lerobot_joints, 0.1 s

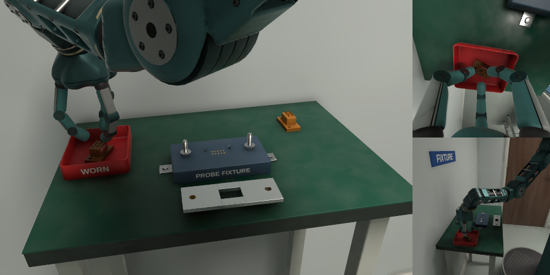R joints -72 44 56 -35 -79 -119, 316 513 54, 0 0 -100, -98 -18 0, 29, tips 0 -23 152, 19 11 152, -20 11 151. Torso joints 663. Base. Camera -102 129 326, 81 34 -48, 37 -93 -4
{"j1.pos": -71.5, "j2.pos": 43.9, "j3.pos": 55.7, "j4.pos": -34.9, "j5.pos": -79.5, "j6.pos": -118.6, "grip.pos": 19, "thumb_x.pos": 0.0, "thumb_y.pos": -22.9, "thumb_z.pos": 151.7, "index_x.pos": 19.2, "index_y.pos": 11.1, "index_z.pos": 151.6, "middle_x.pos": -19.8, "middle_y.pos": 11.5, "middle_z.pos": 151.4, "t1.pos": 663.0, "forward.pos": 0.0, "left.pos": 0.0, "turn_left.pos": 0.0}

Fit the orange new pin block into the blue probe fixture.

{"j1.pos": -69.6, "j2.pos": 42.9, "j3.pos": 62.3, "j4.pos": -35.9, "j5.pos": -86.6, "j6.pos": -118.4, "grip.pos": 11, "thumb_x.pos": 0.0, "thumb_y.pos": -19.7, "thumb_z.pos": 150.6, "index_x.pos": 15.5, "index_y.pos": 9.0, "index_z.pos": 150.0, "middle_x.pos": -15.6, "middle_y.pos": 9.3, "middle_z.pos": 149.8, "t1.pos": 663.0, "forward.pos": 0.0, "left.pos": 0.0, "turn_left.pos": 0.0}
